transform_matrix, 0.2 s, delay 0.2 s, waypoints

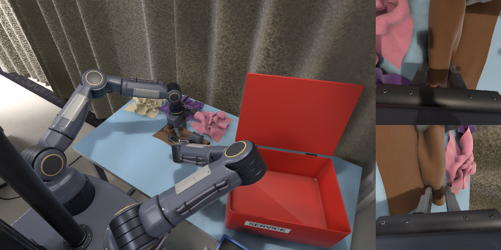R 550 -118 33, 79 9 -61, 61 -1 79, 24. L 576 -1 16, -1 -18 -98, -100 2 0, 38. Base. Camera -66 -451 868, 59 38 -72, 54 -84 0
right matrix: -0.064 0.612 0.788 0.550 0.996 -0.012 0.090 -0.118 0.065 0.791 -0.609 0.033; gripper: 0.024
left matrix: -0.023 -1.000 -0.007 0.576 -0.984 0.024 -0.178 -0.001 0.178 0.002 -0.984 0.016; gripper: 0.038
base: 0.000 0.000 0.000

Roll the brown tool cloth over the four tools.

right matrix: -0.067 0.615 0.786 0.550 0.995 -0.012 0.095 -0.118 0.067 0.788 -0.611 0.033
left matrix: -0.023 -1.000 -0.006 0.576 -0.984 0.024 -0.177 -0.001 0.177 0.002 -0.984 0.016
